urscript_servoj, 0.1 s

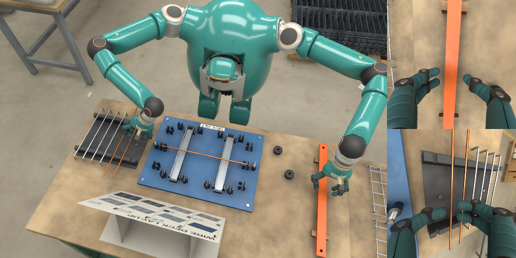R joints 93 61 -90 108 -103 98 -28, 449 -298 75, 4 -50 -87, 8 -86 50, 16, tips 0 -17 129, 12 16 130, -12 16 131. L joints 55 84 -50 91 -93 74 -70, 486 465 58, 16 0 -99, 0 -100 0, 44, tips 0 31 145, 12 -30 147, -12 -30 147. Torso joints 477. Base. Camera 1001 147 1045, -54 -18 -82, -26 96 -4
servoj([1.6191, 1.0713, -1.5631, 1.8862, -1.7994, 1.7156, -0.4923]) # right
rq_move(223) # right
set_thumb([0.000, -0.017, 0.129]) # right
set_index([0.012, 0.016, 0.130]) # right
set_middle([-0.012, 0.016, 0.131]) # right
servoj([0.9632, 1.4707, -0.8732, 1.5805, -1.6222, 1.2930, -1.2196]) # left
rq_move(167) # left
set_thumb([0.000, 0.031, 0.145]) # left
set_index([0.012, -0.030, 0.147]) # left
set_middle([-0.012, -0.030, 0.147]) # left
set_torso([0.477])
set_base([0.000, 0.000, 0.0000])

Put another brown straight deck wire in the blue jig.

servoj([1.5827, 1.0689, -1.5717, 1.8424, -1.8066, 1.6987, -0.4523]) # right
rq_move(222) # right
set_thumb([0.000, 0.030, 0.146]) # left
set_middle([-0.012, -0.029, 0.146]) # left
